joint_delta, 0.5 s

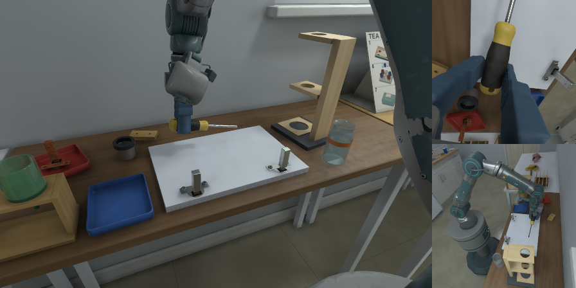R joints 2 32 93 9 61 -85, 584 13 92, -10 14 -99, -97 21 13, 32. Torso joints 55. Base. Camera 88 210 378, 73 -43 -53, -50 -86 1

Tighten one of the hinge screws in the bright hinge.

R660553492937785155489 B500500500
